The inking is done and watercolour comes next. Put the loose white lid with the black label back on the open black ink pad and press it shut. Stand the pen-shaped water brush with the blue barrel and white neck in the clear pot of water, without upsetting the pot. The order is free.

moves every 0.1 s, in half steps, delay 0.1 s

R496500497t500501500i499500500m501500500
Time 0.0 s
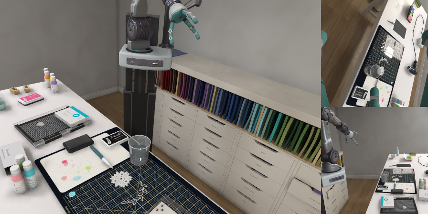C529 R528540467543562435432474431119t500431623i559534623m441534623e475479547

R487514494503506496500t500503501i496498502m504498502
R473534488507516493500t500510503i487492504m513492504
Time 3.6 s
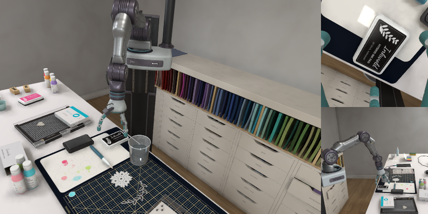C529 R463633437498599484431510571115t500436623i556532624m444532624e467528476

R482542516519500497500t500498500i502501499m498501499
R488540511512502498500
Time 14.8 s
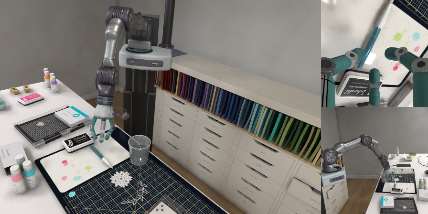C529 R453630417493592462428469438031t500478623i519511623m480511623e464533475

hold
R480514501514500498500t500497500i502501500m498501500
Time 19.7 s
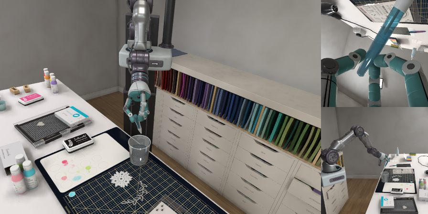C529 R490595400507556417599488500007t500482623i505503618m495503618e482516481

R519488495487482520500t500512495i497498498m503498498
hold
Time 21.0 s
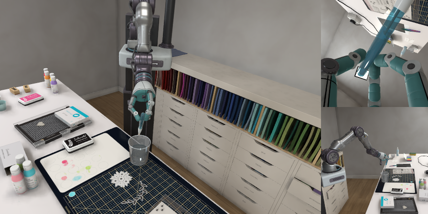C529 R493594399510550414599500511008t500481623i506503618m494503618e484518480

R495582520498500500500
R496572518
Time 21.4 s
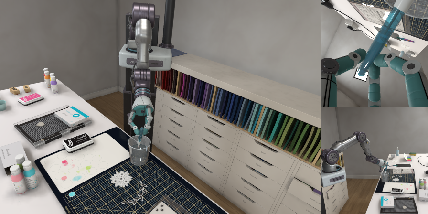C529 R493610402510549414599500511008t500481623i506503618m494503618e484530475

R496536512
R497520508
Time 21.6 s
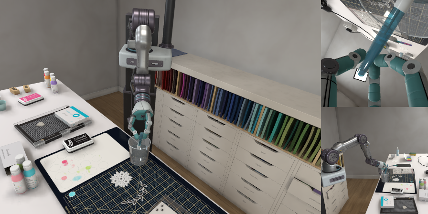C529 R493615403510549414599500511008t500481623i506503618m494503618e484534474

hold
hold
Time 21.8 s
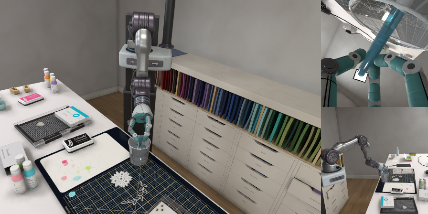C529 R493618404510549414599500511008t500481623i506503618m494503618e484536473

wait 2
Rt500512495
Rt500508496i501500500m499500500
Rt500501498i508505503m492505503
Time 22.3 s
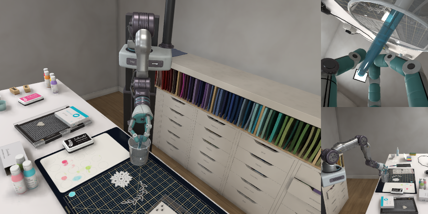C529 R493618404510549414599500511008t500481623i506503618m494503618e484536473

Rt500496500i513508505m487508505
Rt500496500i513508504m487508504
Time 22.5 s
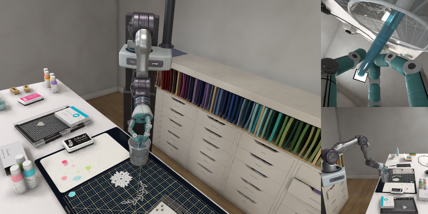C529 R493618404510549414599500511011t500481623i508504619m493504619e484536473

Rt500496501i510506503m490506503
Ri504502501m496503501
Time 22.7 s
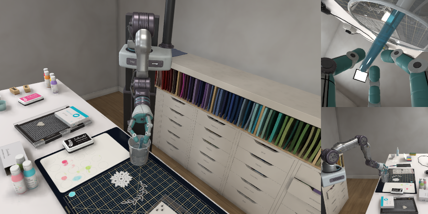C529 R493618404510549414599500511025t500479623i516509622m484509622e484536473

hold
R497496504
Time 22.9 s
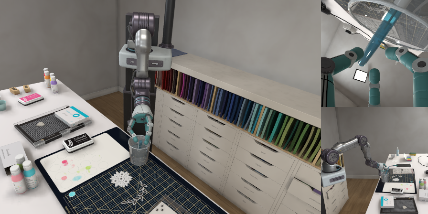C529 R493618404510549414599500511033t500477623i520512623m480512623e484536473

R496480516504500501500
R494460529510500501500
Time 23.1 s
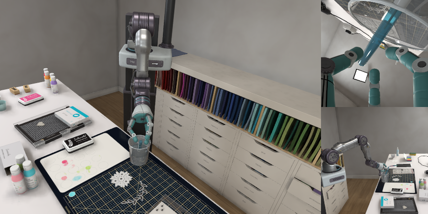C529 R493618404510550414599500511033t500477623i520512623m480512623e484536473

R492442541514500502500
R491434549518500502500
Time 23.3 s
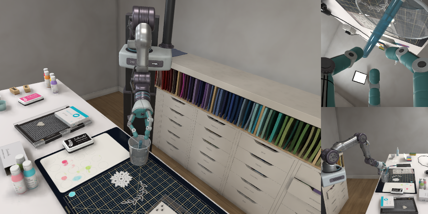C529 R492613407509553416599500511033t500477623i520512623m480512623e484531475

R491430551520500503500
R493432550518500502500
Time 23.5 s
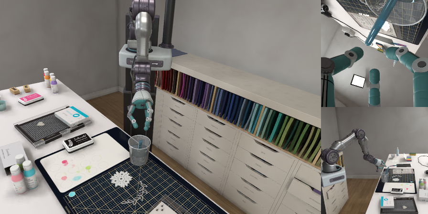C529 R492607412509558419599501511033t500477623i520512623m480512623e484522478

R494444542516500500500
R494458531512500500500
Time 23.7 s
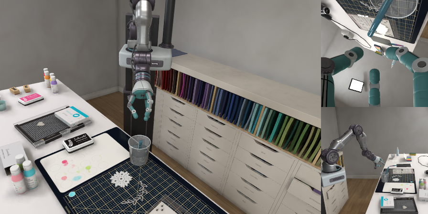C529 R491600417509563423599501511033t500477623i520512623m480512623e483514483

R496476518
R497490508502500500500
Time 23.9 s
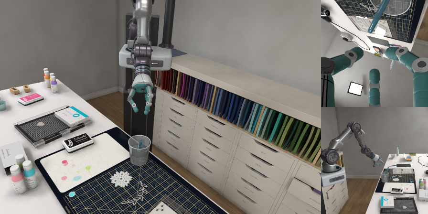C529 R491597420508566425599500511033t500477623i520512623m480512623e483508487

hold
R496500499
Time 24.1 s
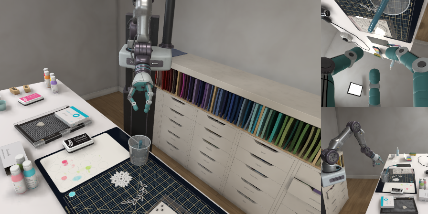C529 R491596420508566425599500511033t500477623i520512623m480512623e483507488

hold
Rt500489500i510506500m490506500
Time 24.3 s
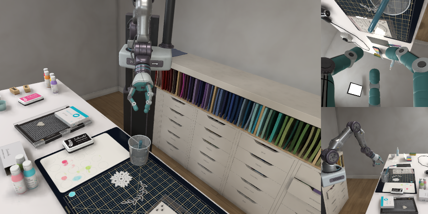C529 R491596420508566425599500511033t500477623i520512623m480512623e483507488

Rt500479500i518510500m482510500
hold
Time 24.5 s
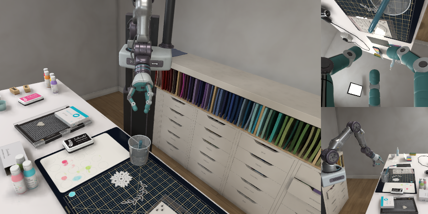C529 R491596420508566425599500511050t500467624i527516624m473516624e483507488

hold
hold
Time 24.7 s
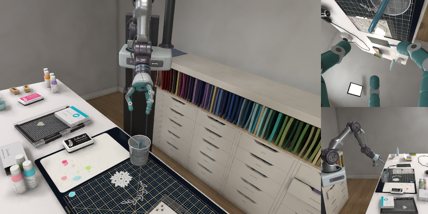C529 R491596420508566425599500511068t500458624i535520624m465520624e483507488

hold
hold
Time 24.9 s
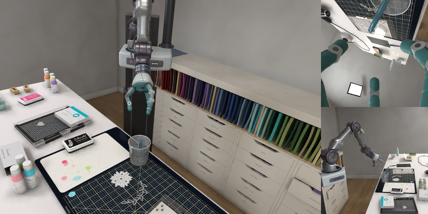C529 R491596420508566425599500511073t500456623i537522623m463522623e483507488

hold
hold
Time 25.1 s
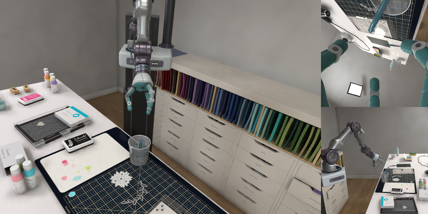C529 R491596420508566425599500511074t500456623i538522623m462522623e483507488

hold
hold
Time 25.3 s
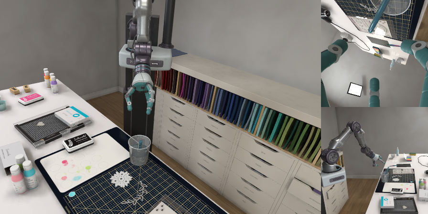C529 R491596420508566425599500511074t500456623i538522623m462522623e483507488

hold
hold
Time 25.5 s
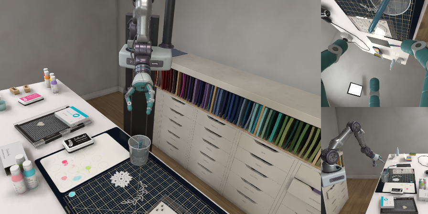C529 R491596420508566425599500511074t500456623i538522623m462522623e483507488

done
